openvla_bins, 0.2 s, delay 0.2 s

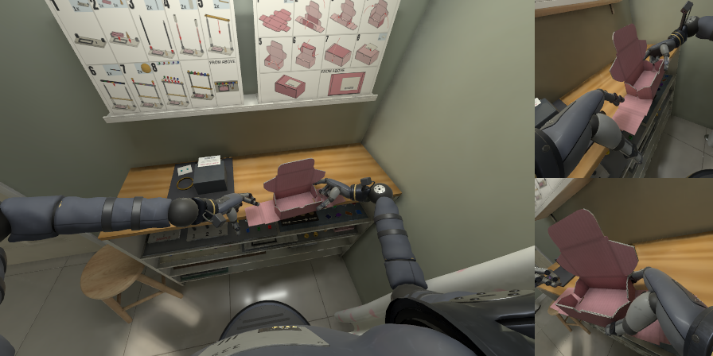R 180 74 698, -81 53 24, -29 -73 62, 90, tips 17 -4 124, 25 105 125, 8 97 126, -10 43 56, -22 42 51. L -71 134 610, 42 65 64, -46 76 -47, 96, tips 15 12 123, 24 -105 124, 7 -106 125, -10 -40 66, -22 -39 60. Base. Head -9 49. Camera 1421, 0 -66 -75

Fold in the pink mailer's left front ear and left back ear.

128 128 128 128 128 128 200 128 128 128 128 128 128 128 128 128 128 128 128 128 128 128 120 134 126 153 135 141 255 128 128 128 128 128 128 128 128 128 128 128 128 128 128 128 128 128 128 128 128
